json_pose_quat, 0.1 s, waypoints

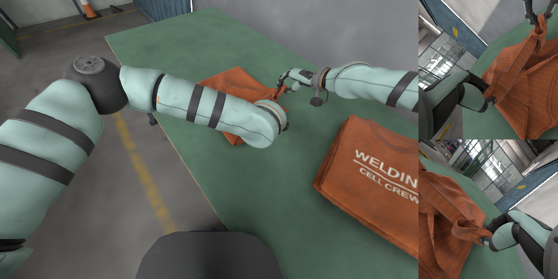R 640 -260 84, 29 20 -93, 77 52 36, 2, tips 14 34 103, 18 49 105, 3 48 105. L 510 -73 82, 24 7 -97, -93 -27 -25, 2, tips 14 -35 102, 18 -50 105, 4 -50 105. Base. Head 0 45. Camera 188 -2 469, 53 0 -85, 0 -100 0
{"right": {"position": [0.640, -0.260, 0.084], "rotation": [0.082, 0.461, 0.869, 0.161], "gripper": 0.002, "thumb": [0.014, 0.034, 0.103], "index": [0.018, 0.049, 0.105], "middle": [0.003, 0.048, 0.105]}, "left": {"position": [0.510, -0.073, 0.082], "rotation": [0.101, -0.793, 0.596, -0.078], "gripper": 0.002, "thumb": [0.014, -0.035, 0.102], "index": [0.018, -0.050, 0.105], "middle": [0.004, -0.050, 0.105]}, "base": [0.000, 0.000, 0.000], "head": [0.001, 0.786]}

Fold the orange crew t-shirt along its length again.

{"right": {"position": [0.621, -0.272, 0.057], "rotation": [0.087, 0.460, 0.867, 0.169], "gripper": 0.000, "thumb": [0.015, 0.048, 0.096], "index": [0.017, 0.037, 0.100], "middle": [0.004, 0.044, 0.102]}, "left": {"position": [0.492, -0.084, 0.056], "rotation": [0.100, -0.793, 0.596, -0.077], "gripper": 0.000, "thumb": [0.015, -0.048, 0.096], "index": [0.017, -0.039, 0.101], "middle": [0.004, -0.045, 0.102]}, "head": [0.001, 0.784]}
